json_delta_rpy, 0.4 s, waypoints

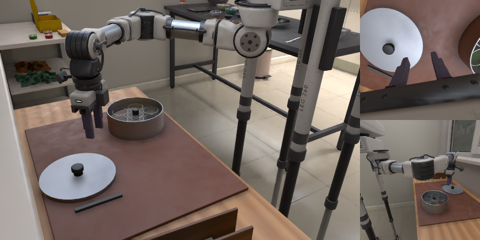R 758 50 111, -1 0 -100, -59 -81 0, 45. Base. Camera 857 804 534, -37 -80 -48, -91 41 1

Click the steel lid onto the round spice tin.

{"arm": {"position": {"x": 58.6, "y": 53.3, "z": -24.1}, "rotation": {"roll": 0.0, "pitch": -0.5, "yaw": 0.0}}}
